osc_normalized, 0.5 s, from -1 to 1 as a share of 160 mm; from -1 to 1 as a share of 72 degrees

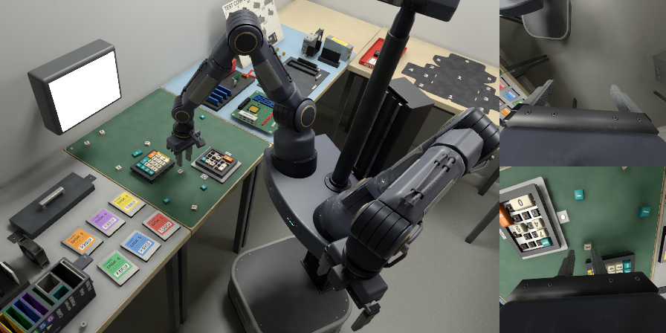R 398 -310 64, 0 0 -100, 92 40 0, 30. L 327 412 357, 0 0 -100, 0 100 0, 110. Base. Camera 707 623 1054, -37 -60 -71, -90 42 11

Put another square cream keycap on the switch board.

[0.069, -0.006, -0.123, -0.001, -0.004, -0.019, 0.46, -0.002, -0.001, 0.001, 0.000, 0.000, 0.000, -1.00, 0.000, 0.000, 0.000]
